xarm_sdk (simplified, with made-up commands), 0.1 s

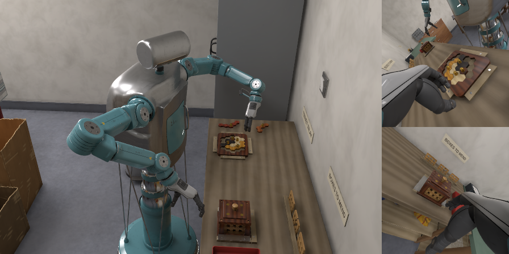R 326 -372 104, 0 0 -100, 100 0 0, 96, tips 15 -12 123, 21 106 124, 4 106 125. L 392 348 61, -2 -2 -100, -10 99 -2, 30, tips 15 -24 124, 24 -69 125, 6 -69 125. Base. Camera 719 -1371 1136, -30 79 -53, 93 36 0
right.set_servo_cartesian([326.3, -372.0, 104.5, -180.0, 0.0, 90.1])
right.set_gripper_position(850)
right.move_thumb(15.0, -12.0, 123.1)
right.move_index(21.2, 105.6, 124.3)
right.move_middle(4.0, 106.3, 125.3)
left.set_servo_cartesian([392.2, 348.4, 60.7, -178.9, -1.1, -174.1])
left.set_gripper_position(267)
left.move_thumb(14.9, -24.1, 124.5)
left.move_index(23.9, -69.2, 125.2)
left.move_middle(6.2, -69.1, 125.4)
base.move(0.0, 0.0, 0.0)

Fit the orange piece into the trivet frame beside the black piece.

left.set_servo_cartesian([412.1, 393.0, 59.7, -179.9, -0.6, -172.6])
left.set_gripper_position(270)
left.move_thumb(15.0, -24.4, 124.5)
left.move_index(23.8, -68.7, 125.2)
left.move_middle(6.1, -69.4, 125.3)
base.move(0.0, 0.1, 0.0)
